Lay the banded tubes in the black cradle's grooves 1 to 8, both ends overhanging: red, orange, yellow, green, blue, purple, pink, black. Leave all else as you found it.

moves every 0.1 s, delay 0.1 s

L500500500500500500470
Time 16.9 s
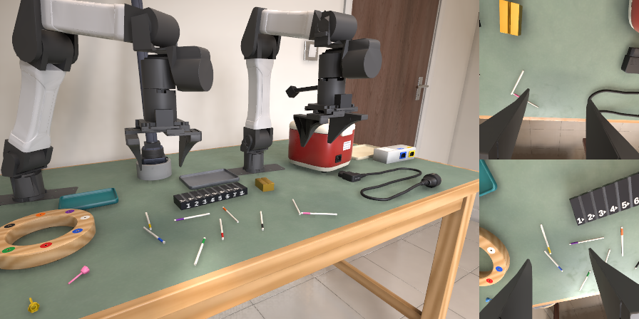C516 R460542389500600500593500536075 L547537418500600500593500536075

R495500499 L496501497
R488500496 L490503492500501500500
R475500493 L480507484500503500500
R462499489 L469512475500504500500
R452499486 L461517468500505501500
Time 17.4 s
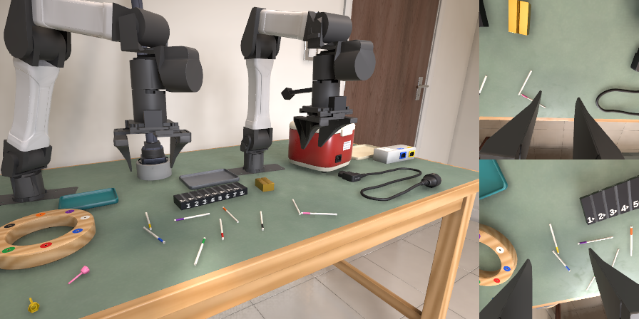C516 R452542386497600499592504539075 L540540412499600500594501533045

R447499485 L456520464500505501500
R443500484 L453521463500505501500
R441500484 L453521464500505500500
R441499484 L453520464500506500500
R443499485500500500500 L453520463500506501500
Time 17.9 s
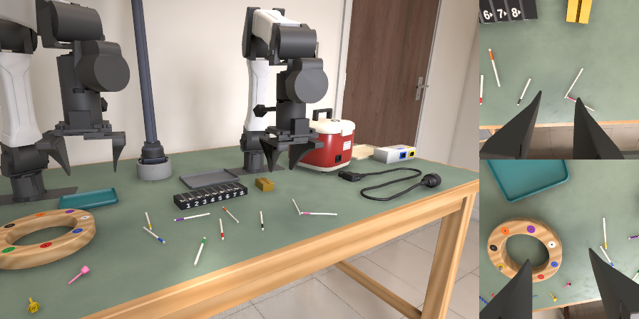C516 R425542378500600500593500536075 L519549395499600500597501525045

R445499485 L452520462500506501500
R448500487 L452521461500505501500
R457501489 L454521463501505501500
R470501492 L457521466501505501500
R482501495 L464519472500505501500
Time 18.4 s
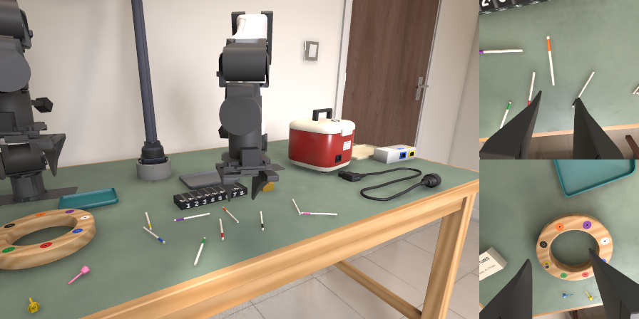C516 R403542372500600499593500536075 L498559377497600501599503516045

L474515480
L485509489500502500500
L493504495
hold
hold
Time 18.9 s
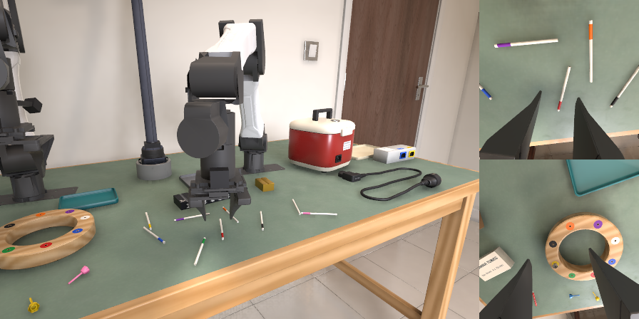C516 R401542371500600500593500536075 L491562372497600500599503512045

L500502500500499500477
L503506500
L505510500501500501500
L505512499
L504513499501500501500
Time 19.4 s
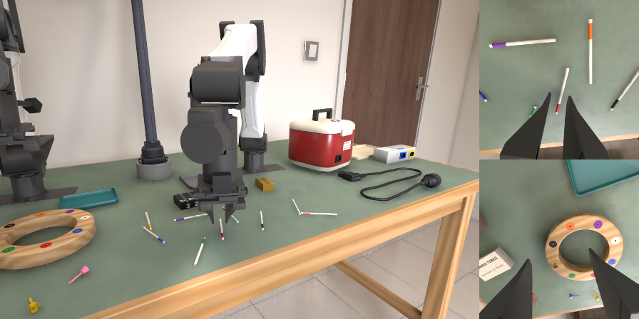C516 R401542371500600500593500536075 L492565372496600501599504513022

L502510500
L500507500
hold
hold
L500502500500500500478
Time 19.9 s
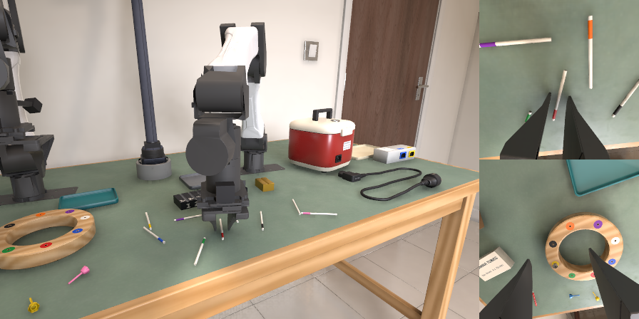C516 R401542371500600500593500536075 L492568372496600501599504513022

hold
L499502499
hold
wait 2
L497496500500499501500
L495490503500497501500
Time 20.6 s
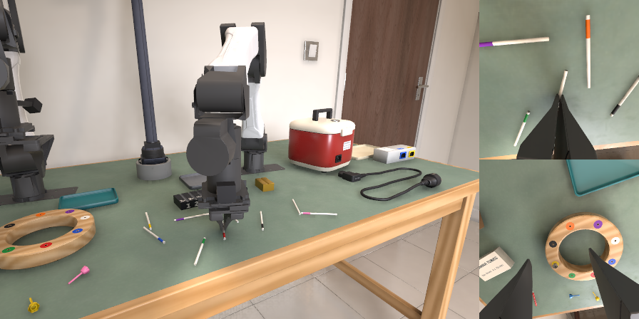C516 R401542371500600500593500536075 L492567372496600502599503513003

L489484513500493500500
L480480524500490500500
L473481532501487500500
L471485535501486500500
L471489537501485499500
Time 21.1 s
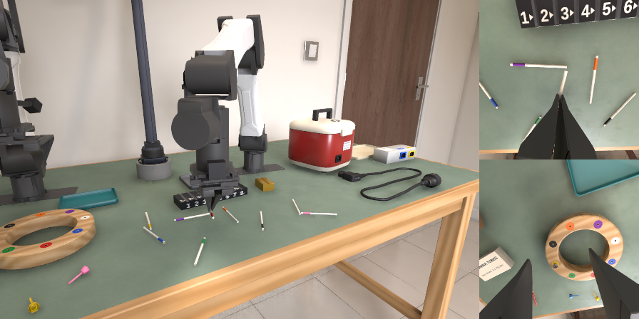C516 R401542371500600500593500536075 L483560383496600501596503529003

L471492539501485499500
L471496538501486499500
L473501534501487500500
L480505524500490500500
L489507514500493499500
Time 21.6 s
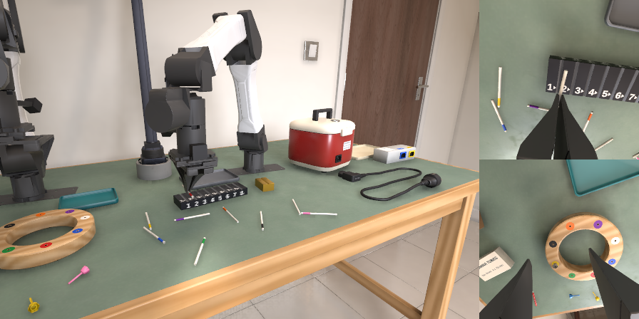C516 R401542371500600500593500536075 L471559398496600502587502549003

L495506507
hold
hold
hold
L500504499499499500500
L500507499
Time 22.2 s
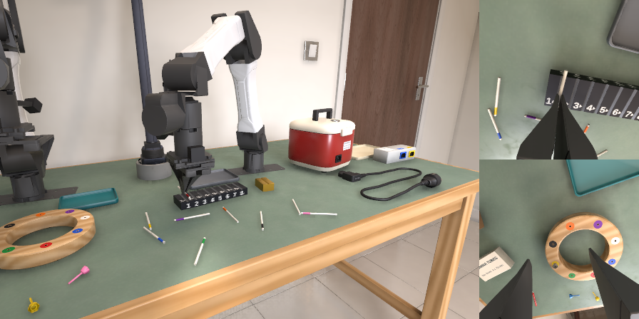C516 R401542371500600500593500536075 L469560400497600502586501551003

L500507499
L500506499
hold
hold
hold
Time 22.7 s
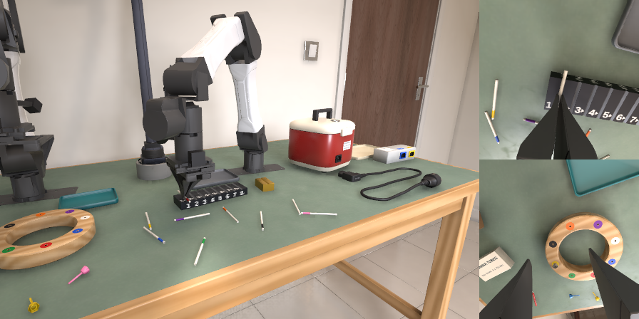C516 R401542371500600500593500536075 L469563400497600502585502552003

L500501500500499500511
hold
hold
hold
hold
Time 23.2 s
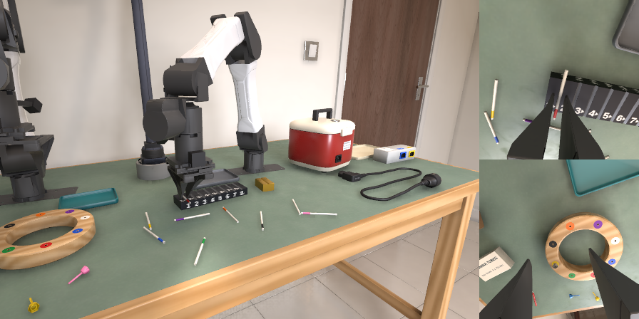C516 R401542371500600500593500536075 L469563400497600502585502552014

hold
L503495498
L508491495500501500508
L519489490500502500500
L531490484499503500500
L539494480499504501500
L542497479499505501500
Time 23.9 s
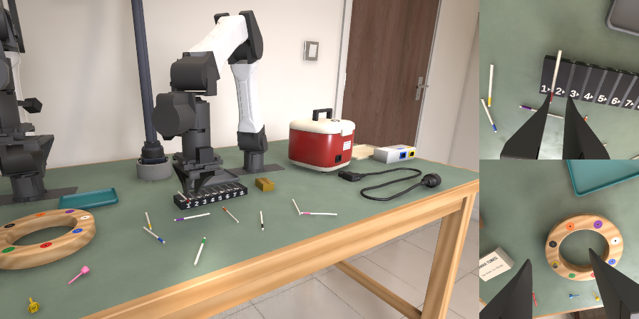C516 R401542371500600500593500536075 L477559396497600501586502550022

L543501480500504501500
L540503482500504500500
L529506486
L518507491500502500500
L509505496
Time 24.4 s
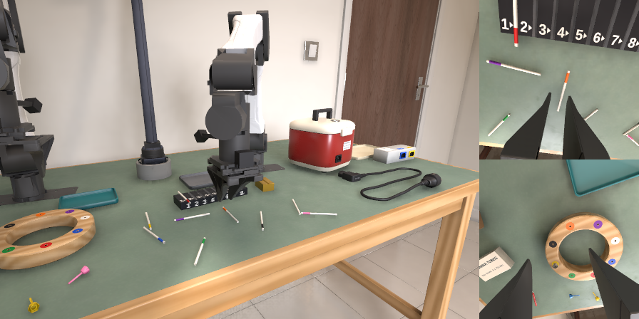C516 R401542371500600500593500536075 L494561387496600501589503545022

hold
hold
hold
L499506499501501501500
L498512499
L498516499
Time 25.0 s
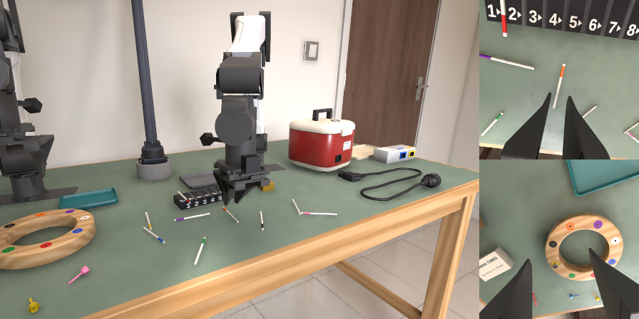C516 R401542371500600500593500536075 L496563387496600502590503544022

L499516500
L499512500
L500508500
hold
L499503500
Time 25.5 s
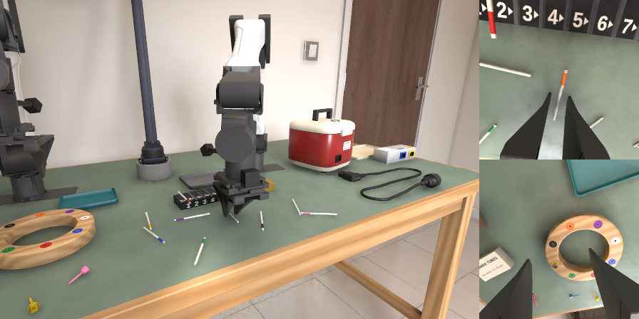C516 R401542371500600500593500536075 L496568387495600502590503544022

L499503500500500500478
hold
hold
hold
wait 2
L497496498
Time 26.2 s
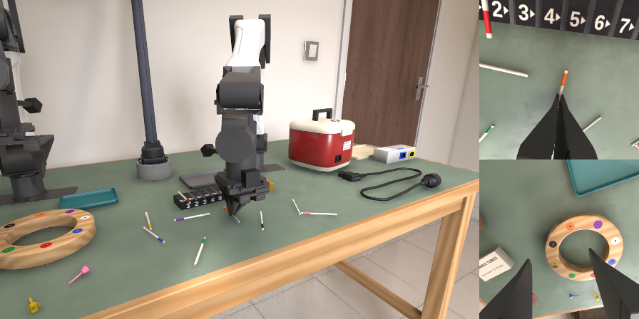C516 R401542371500600500593500536075 L496568387497600502590502544003

L494489500
L485483507500498501500
L475480516500497501500
L466483523500496501500
L463489526500496500500
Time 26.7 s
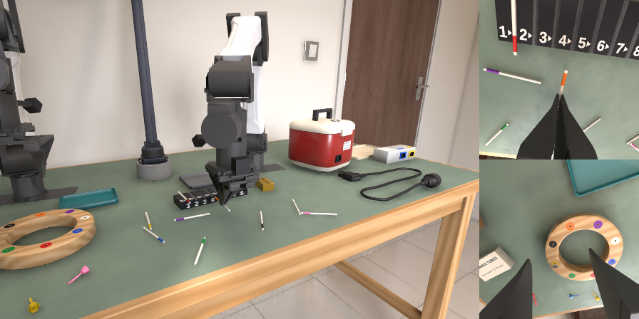C516 R401542371500600500593500536075 L488561392496600502588503547003

L463495527501496500500
L465499526501496500500
L474502520
L484503513500498499500
L492503507
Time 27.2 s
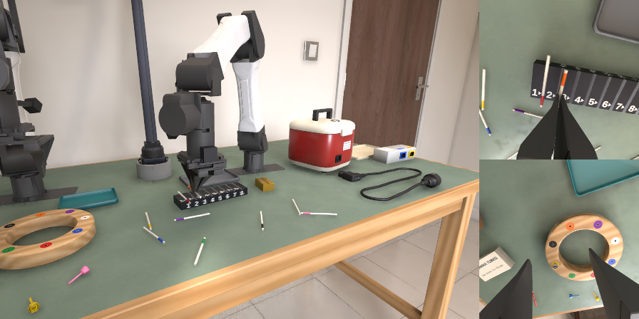C516 R401542371500600500593500536075 L474561402496600502586502551003

L497501503500499500500
hold
hold
L500503500500499500500
L501506500
L502506500
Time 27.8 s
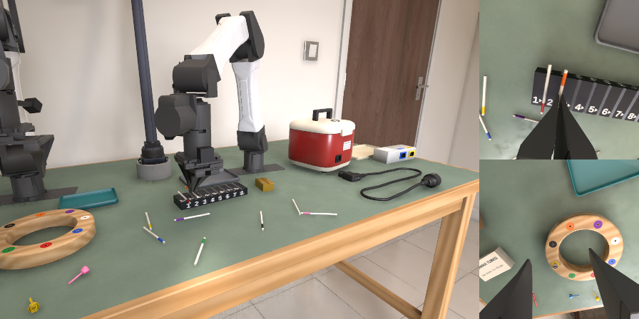C516 R401542371500600500593500536075 L473562403496600502585502552003

L502505500
hold
hold
L500501500
hold
L500501500500499499511
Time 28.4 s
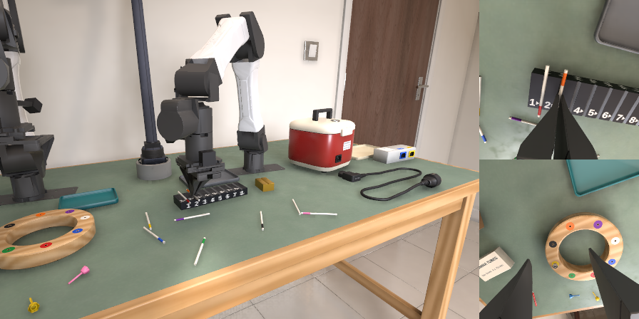C516 R401542371500600500593500536075 L474563403496600502585502552003

L500500500
L501499500
hold
hold
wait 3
L500495498500501500500
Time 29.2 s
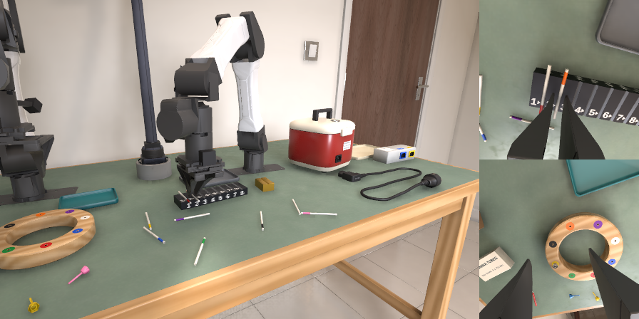C516 R401542371500600500593500536075 L474563403496600502585502553014

L498491495500502500508
L489490485500503500500
L479491475500504500500
L472495467500506500500
L470500466500506500500
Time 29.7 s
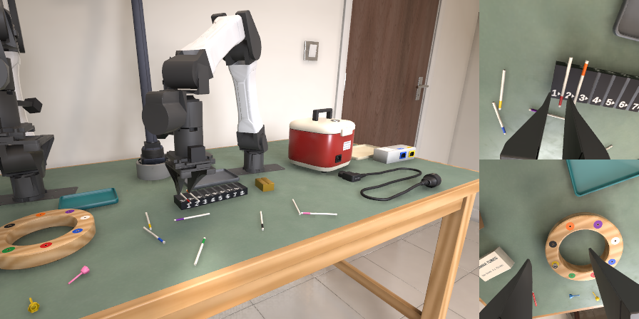C516 R401542371500600500593500536075 L467559394496600502588502548022

L471504466500506500500
L473505468500506500500
L479506475500505500500
L487506485
L493504493
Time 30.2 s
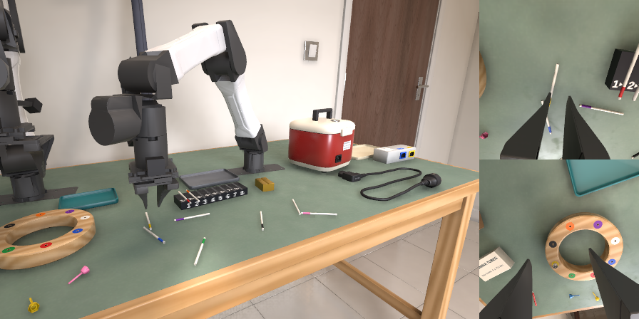C516 R401542371500600500593500536075 L456561381496600502591503542022

L497502497
hold
hold
L500506501501501500500
L499511501
L499514501
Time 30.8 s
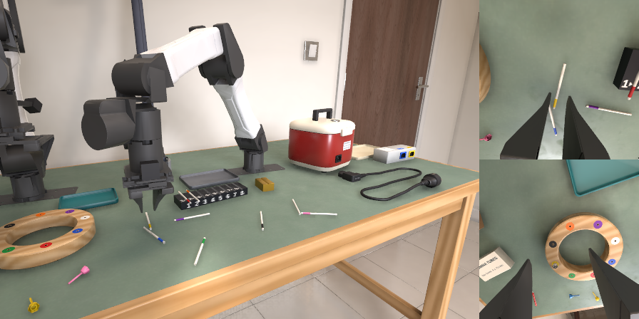C516 R401542371500600500593500536075 L455563380496600503591503541022

L499514500500501500500
L499512500
L499508500
L499504500
hold
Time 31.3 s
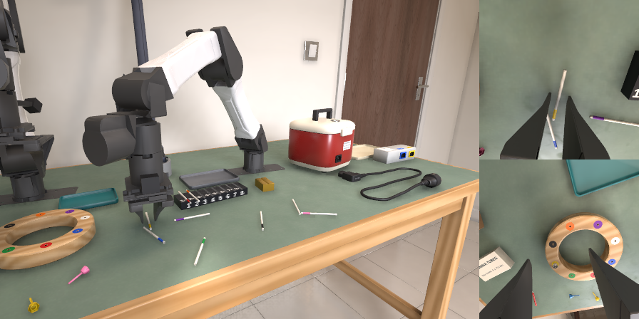C516 R401542371500600500593500536075 L455567380496600503591502540022

L499502500500500500478
hold
hold
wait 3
L500495500
L504488505499499501500
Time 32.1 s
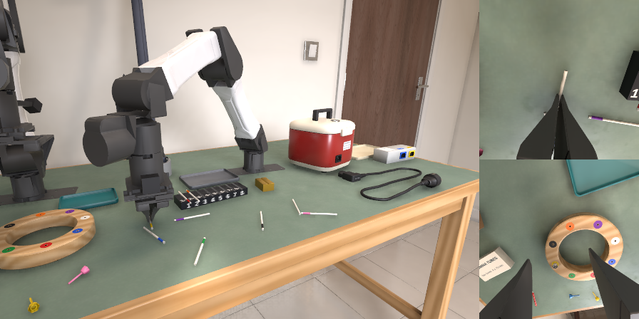C516 R401542371500600500593500536075 L455567380497600503591502540003

L514481517499497501500
L525479529500496500500
L534481537500495500500
L537486541500494500500
L537492542500494500500
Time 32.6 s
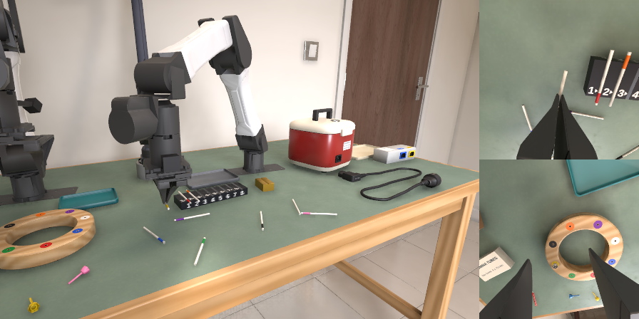C516 R401542371500600500593500536075 L465559391496600502589502545003

L535498539500494500500
L526505528
L516509517500497500500
L507508507
hold
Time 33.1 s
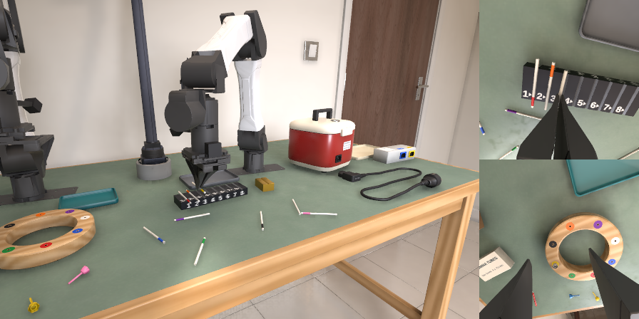C516 R401542371500600500593500536075 L478560405496600502586502552003

hold
hold
L500503500500500501500
L500505500501500501500
L500506500
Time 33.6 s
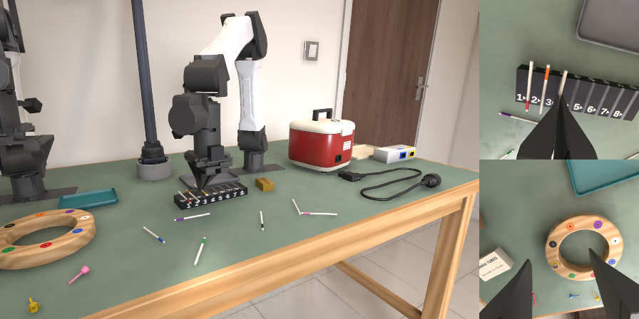C516 R401542371500600500593500536075 L478562405496600503586502552003

L499505500
L499503500
hold
hold
L500501500500500501511
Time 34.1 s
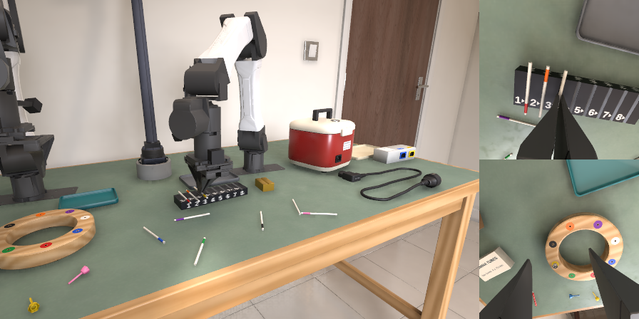C516 R401542371500600500593500536075 L478563406496600503586502552003

hold
L499500500500500500500
hold
L500500499
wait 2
L500496497500501500500
L501492491499504499508
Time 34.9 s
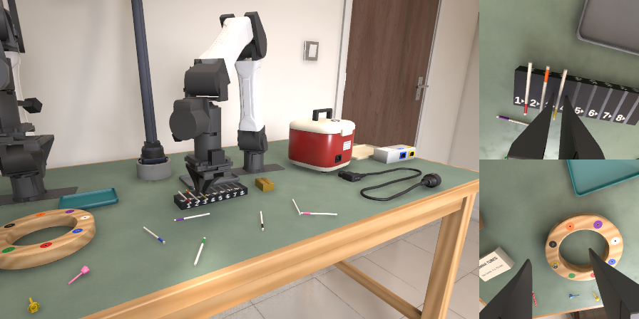C516 R401542371500600500593500536075 L478563405495600503586502552014

L503491476496509498500
L505493462494513498500
L507495452493516497500
L508497448493518497500
L507498448492518498500
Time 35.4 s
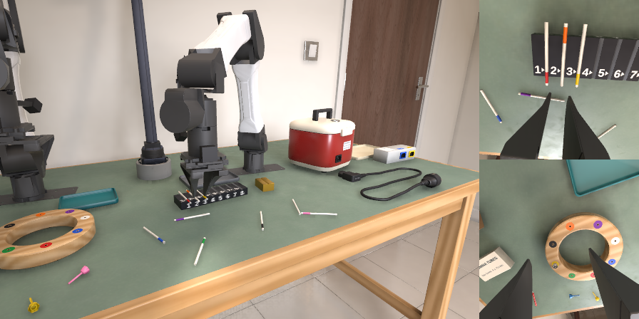C516 R401542371500600500593500536075 L480559387499600494595503532022

L506499449492518498500
L506500448492518498500
L507501449492518499500
L507503450492517500500
L507505455492516500500
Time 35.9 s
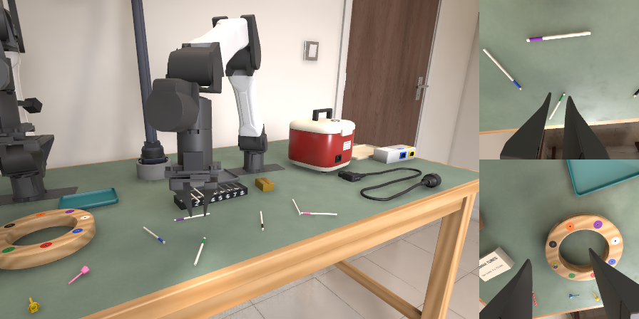C516 R401542371500600500593500536075 L483559364497598482600504504022

L505506466494512500500
L503506478496508500500
L501505489498504500500
hold
hold
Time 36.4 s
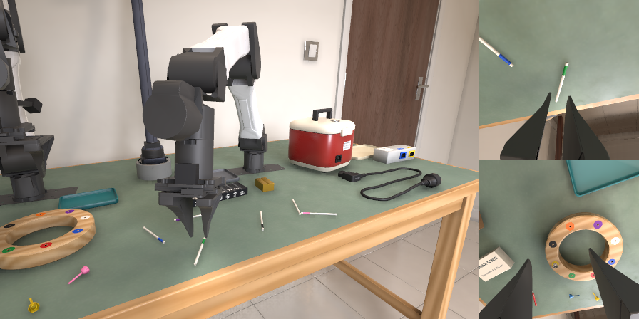C516 R401542371500600500593500536075 L485562354495597476600503491022

hold
L500506498
L500511497500501501500
L500514497
L500514498
L500511499
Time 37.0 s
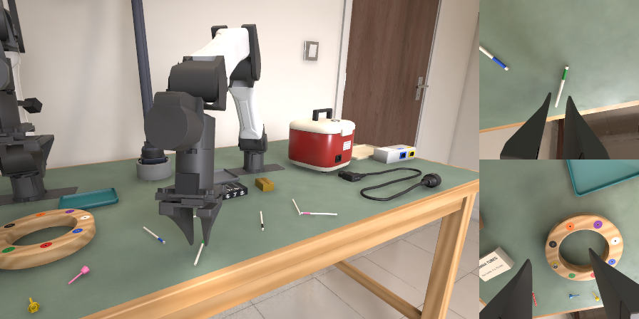C516 R401542371500600500593500536075 L485566353494597476599504491022

L499507499
L500504499
hold
hold
L499501500500500500478
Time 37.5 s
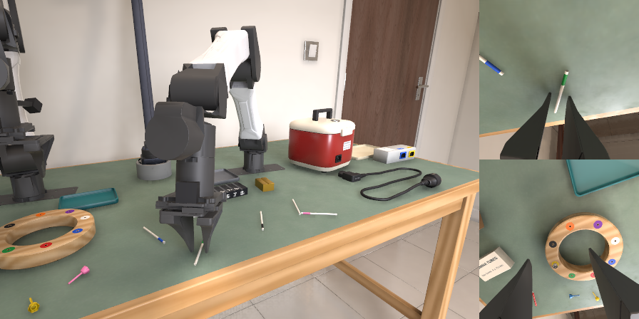C516 R401542371500600500593500536075 L485568353494597476599504491022

hold
hold
hold
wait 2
L500494502500499500500
L499487506500496500500
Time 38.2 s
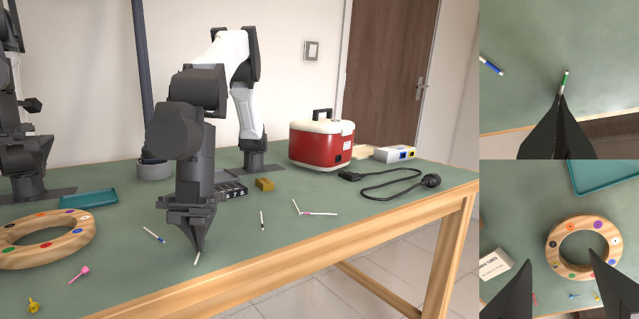C516 R401542371500600500593500536075 L484567353494597476599504491003

L499482520501491500500
L499482536501487500500
L498486549501484499500
L497491555501482499500
L498494558501481499500
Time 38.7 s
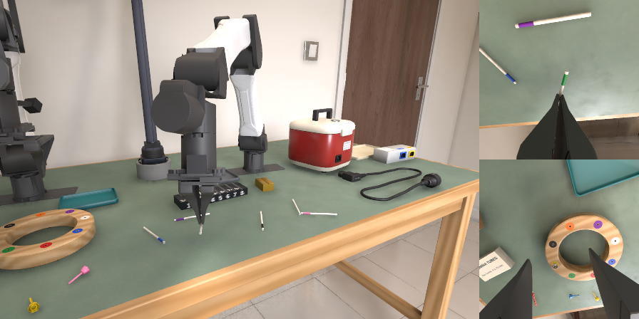C516 R401542371500600500593500536075 L483560370500597477599503512003

L499495558500482499500
L500497557500482499500
L500500555501482500500
L499503552501483500500
L499505548501484500500
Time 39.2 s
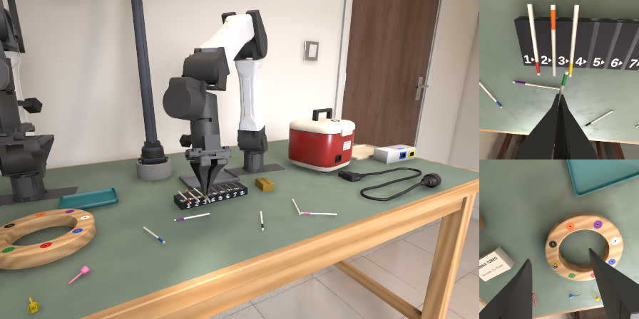C516 R401542371500600500593500536075 L483559396507597479592502540003

L500505537501487499500
L500505525501491499500
L500503513
hold
hold
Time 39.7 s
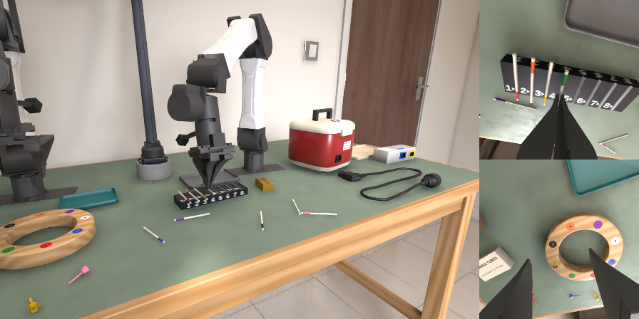C516 R401542371500600500593500536075 L482561407510598481586501551003

hold
L501503502501500500500
L501505503502500501500
L500506503
L500505501
hold
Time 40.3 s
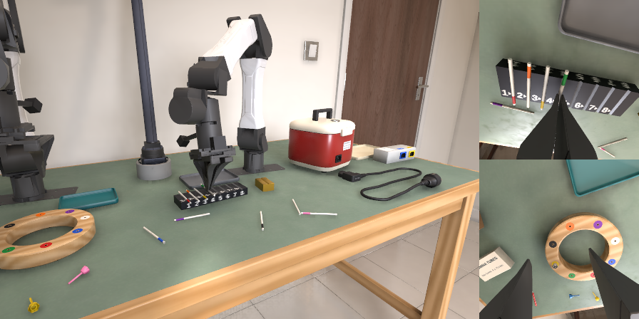C516 R401542371500600500593500536075 L483563408509598483586501551003

L500502500
hold
hold
L500500500500500500511
L500499500
hold
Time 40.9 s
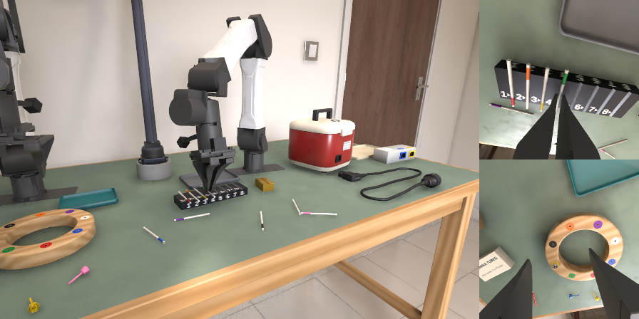C516 R401542371500600500593500536075 L483563408509598482586501551014

hold
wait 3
L499495497501499501500
L496490492501498501508
L489488478502496501500
L482489464503494502500
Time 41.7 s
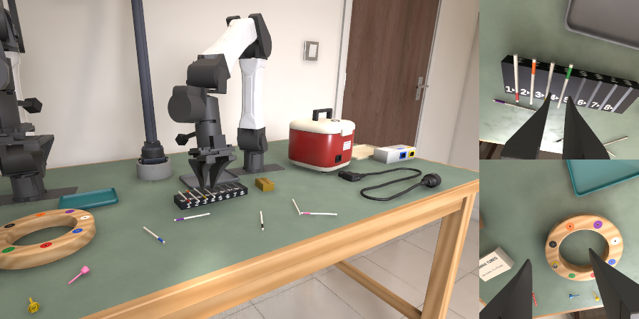C516 R401542371500600500593500536075 L481560404509598484585501553022

L476492453504492503500
L474496449505492503500
L473500448505492503500
L473503448504492503500
L474505451504491503500
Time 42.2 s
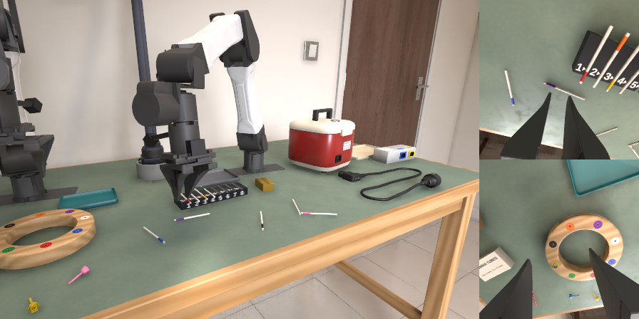C516 R401542371500600500593500536075 L469558380505599491577502564022

L477506456504492503500
L484507467503494502500
L490508479502496501500
L495506490
hold
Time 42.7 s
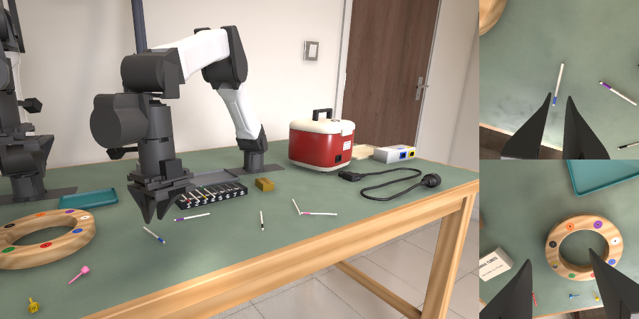C516 R401542371500600500593500536075 L462561366503600495571501570022

hold
L500500500
L500501500
L500506500501500501500
L500511500
L501514501
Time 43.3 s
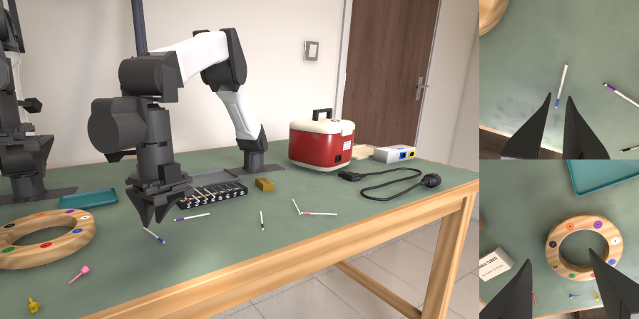C516 R401542371500600500593500536075 L462563366502600496571501570022

L500515501
L500512500
L500508499
L499504500
hold
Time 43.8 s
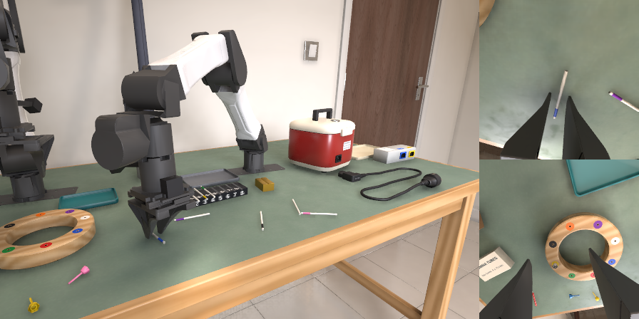C516 R401542371500600500593500536075 L462567366502600496571501570022

L500503500500499500478
hold
hold
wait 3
L499496498499500501500
L501489501499501501500
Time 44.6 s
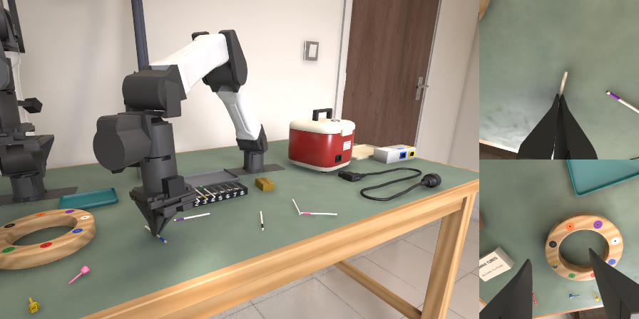C516 R401542371500600500593500536075 L462567367503600497571500571003

L507482513499503501500
L514480526499505501500
L521484538500507500500
L524490543500507500500
L525495546500507501500
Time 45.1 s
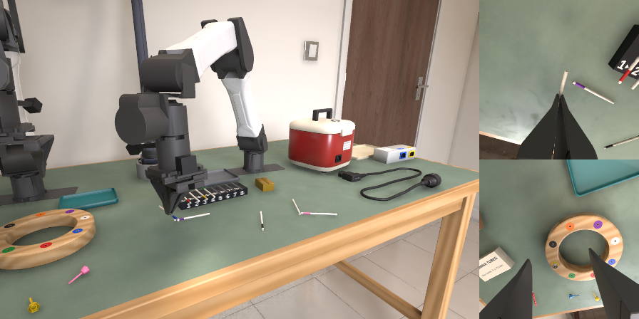C516 R401542371500600500593500536075 L469560379502600496576501565003

L526498547500507501500
L526500548500507500500
L526501548500507500500
L524502546500507500500
L523504542500506500500
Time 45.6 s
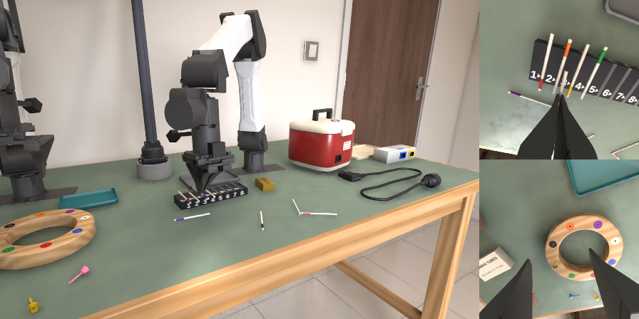C516 R401542371500600500593500536075 L482560401501600495583502556003

L518505532500505500500
L512505521
L506503511
hold
hold
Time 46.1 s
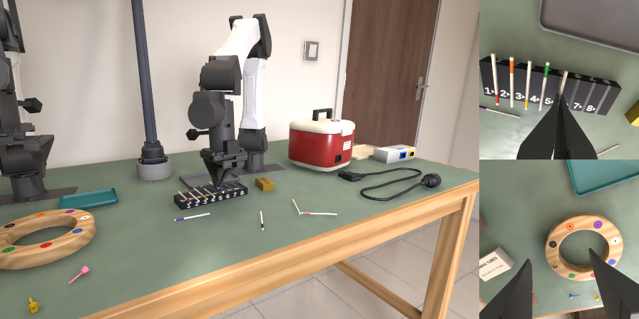C516 R401542371500600500593500536075 L487562411501600495585501552003

hold
L499502499499500500500
L499504498498500499500
L499505498
L500504499
L500503500
